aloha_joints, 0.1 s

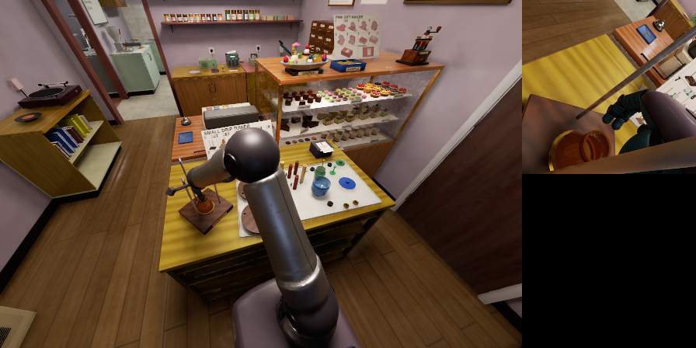R joints -19 37 9 95 -52 17 56, 596 244 141, 2 -3 -100, 97 24 1, 56, tips 15 12 124, 24 82 125, 7 83 125, -10 40 66, -22 39 60. Torso joints 704. Base. Camera 21 130 773, 68 -22 -70, -30 -95 0
[-0.331, 0.644, 0.163, 1.658, -0.907, 0.299, 0.981, 0.58, 0.015, 0.012, 0.124, 0.024, 0.082, 0.125, 0.007, 0.083, 0.125, -0.010, 0.040, 0.066, -0.022, 0.039, 0.060, 0.704, 0.000, 0.000, 0.000]

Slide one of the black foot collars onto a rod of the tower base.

[-0.333, 0.625, 0.174, 1.659, -0.890, 0.335, 0.976, 0.58, 0.015, 0.011, 0.124, 0.024, 0.083, 0.125, 0.007, 0.083, 0.125, -0.010, 0.040, 0.066, -0.021, 0.039, 0.059, 0.704, 0.000, 0.000, 0.000]
